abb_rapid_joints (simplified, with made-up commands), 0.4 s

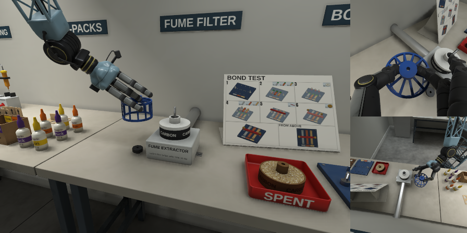R joints 17 51 37 115 30 -39 43, 840 152 188, 77 9 -63, 12 -99 1, 37, tips 0 -33 175, 30 100 174, 0 28 177, -30 102 173. Torso joints 588. Camera 720 -564 334, 36 88 -31, 93 -38 0
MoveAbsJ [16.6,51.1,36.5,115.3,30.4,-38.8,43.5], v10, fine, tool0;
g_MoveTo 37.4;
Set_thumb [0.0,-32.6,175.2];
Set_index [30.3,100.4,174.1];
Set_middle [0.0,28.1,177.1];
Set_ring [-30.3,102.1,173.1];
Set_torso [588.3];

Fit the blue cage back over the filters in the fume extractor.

MoveAbsJ [18.1,42.9,33.7,111.9,38.7,-29.3,39.1], v300, fine, tool0;
g_MoveTo 22.7;
Set_thumb [0.0,-13.6,169.2];
Set_index [30.3,97.1,175.5];
Set_middle [0.0,0.5,167.1];
Set_ring [-30.3,95.7,176.0];
